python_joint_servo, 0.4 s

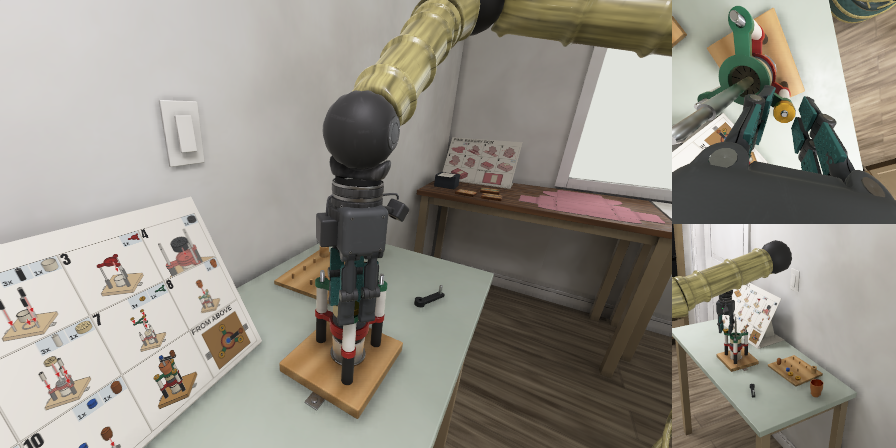R joints 107 33 53 101 -80 -60 -135, 744 -124 169, 0 0 -100, -28 96 0, 35. Torso joints 753. Base. Camera 769 244 423, 0 -94 -35, -100 -1 3
arm.servo_j([1.864, 0.568, 0.923, 1.768, -1.397, -1.053, -2.350])
arm.gripper.move(0.035)
torso.move(0.753)
base.move(0.000, 0.000, 0.000)

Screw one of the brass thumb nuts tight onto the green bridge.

arm.servo_j([1.863, 0.567, 0.924, 1.765, -1.392, -1.053, -2.251])
arm.gripper.move(0.018)
